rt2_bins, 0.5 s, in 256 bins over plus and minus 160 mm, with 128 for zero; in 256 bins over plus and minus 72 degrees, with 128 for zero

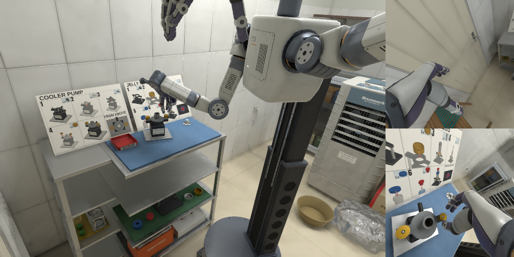R 411 -398 172, 0 0 -100, -62 -79 0, 30, tips 15 24 124, 24 70 125, 6 69 125, -10 40 66, -22 39 60. L 442 400 646, 0 0 -100, -100 0 0, 96, tips 15 12 123, 21 -106 124, 4 -106 125, -13 -107 122, -28 -104 102. Camera 548 763 676, -22 -86 -47, -97 22 6

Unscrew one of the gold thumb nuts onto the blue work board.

0 128 128 105 128 128 128 191 128 133 128 128 125 128 128 124 128 128 128 128 128 128 128 128 128 128 128 128 128 0 128 128 128 128 128 128 128 128 128 128 128 128 128 128 128
